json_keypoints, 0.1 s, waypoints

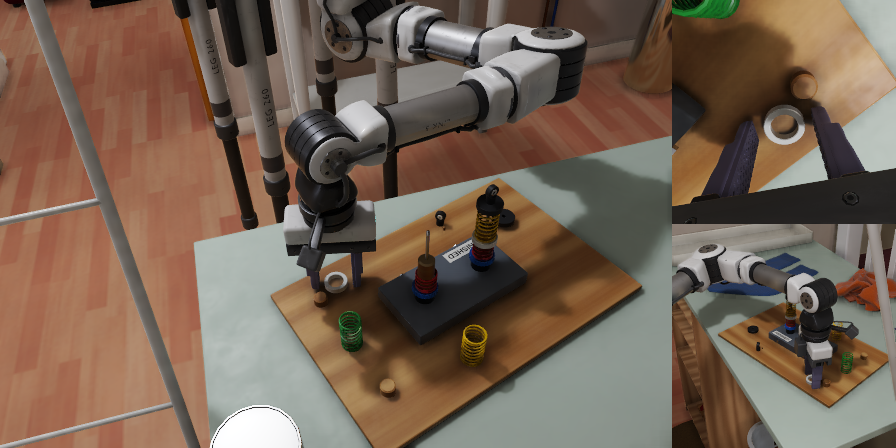R 589 -296 23, 0 -1 -100, -55 -83 1, 45. Base. Camera 1026 -535 624, -61 35 -71, 56 83 -8
{"arm": {"points": [589.8, -294.9, 143.5, 607.4, -268.3, 23.2, 571.4, -322.8, 23.7]}, "base": [0.0, 0.0, 0.000]}

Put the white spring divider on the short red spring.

{"arm": {"points": [589.9, -295.9, 143.4, 603.0, -276.4, 23.2, 576.3, -316.8, 23.5]}, "base": [0.4, -0.2, 0.000]}
